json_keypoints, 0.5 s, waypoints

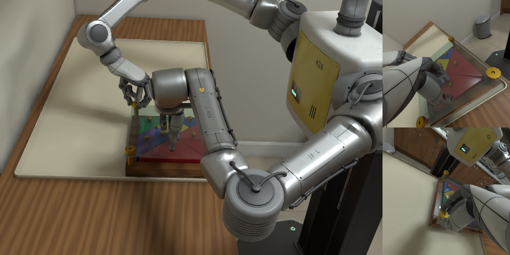R 558 -214 92, -1 0 -100, -87 48 1, 16, tips 16 34 133, 25 68 134, 8 66 134, -11 45 63. L 486 -5 93, 3 9 -100, 25 96 10, 38, tips 14 -24 135, 25 -78 136, 7 -78 135, -11 -43 71. Base. Camera 714 936 810, -23 -79 -57, -97 24 6
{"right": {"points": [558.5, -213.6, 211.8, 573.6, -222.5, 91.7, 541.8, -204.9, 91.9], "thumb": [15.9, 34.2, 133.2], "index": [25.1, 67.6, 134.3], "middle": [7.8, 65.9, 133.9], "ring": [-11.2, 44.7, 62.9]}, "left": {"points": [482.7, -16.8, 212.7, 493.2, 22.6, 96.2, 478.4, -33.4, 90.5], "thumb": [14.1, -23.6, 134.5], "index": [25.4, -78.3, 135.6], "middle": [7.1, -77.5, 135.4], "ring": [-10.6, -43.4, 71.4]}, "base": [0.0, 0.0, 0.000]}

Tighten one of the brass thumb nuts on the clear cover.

{"right": {"points": [557.9, -215.5, 211.7, 564.9, -221.9, 91.6, 549.5, -207.2, 91.8], "thumb": [17.0, 56.3, 125.2], "index": [24.2, 57.3, 131.3], "middle": [6.7, 57.0, 130.7], "ring": [-11.2, 45.4, 60.8]}, "left": {"points": [482.2, -18.4, 205.4, 493.0, 25.8, 90.0, 477.6, -34.9, 82.5], "thumb": [13.8, -23.3, 133.8], "index": [26.4, -88.3, 136.6], "middle": [6.1, -77.8, 135.7], "ring": [-10.6, -43.4, 70.6]}}
